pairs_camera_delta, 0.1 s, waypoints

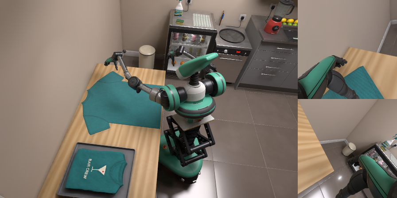R 213 -365 1940, -5 66 75, -39 -70 59, 96, tips 15 -12 123, 21 106 124, 4 106 125, -13 107 122, -28 104 102. L -347 -310 1907, -4 66 75, 79 48 -38, 96, tips 15 12 123, 21 -106 124, 4 -106 125, -13 -107 122, -28 -104 102. Base. Camera 1364, 5 -66 -75

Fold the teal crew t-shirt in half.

R: position x=+0 y=+0 z=+0 | L: position x=-1 y=+0 z=+0 rotation rx=+0.3 ry=-0.4 rz=-0.5 | base forward=-1 left=+11 turn_left=-2.2
